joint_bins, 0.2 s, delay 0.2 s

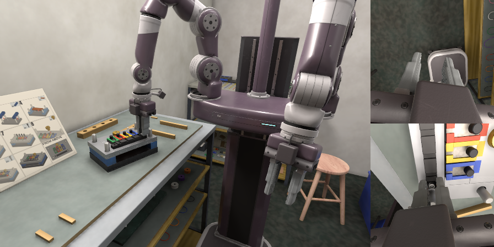R joints 48 5 40 123 -4 12 -31, 222 -371 112, -1 -1 -100, -21 -98 2, 14. L joints -7 20 18 119 11 11 -22, 423 134 149, 21 -6 -98, -32 -95 -1, 36. Torso joints 782. Base. Camera 880 113 462, -84 -39 -36, -43 90 3

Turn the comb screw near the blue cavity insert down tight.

126 131 124 131 119 126 48 39 128 128 128 128 128 128 128 99 128 128 128 128
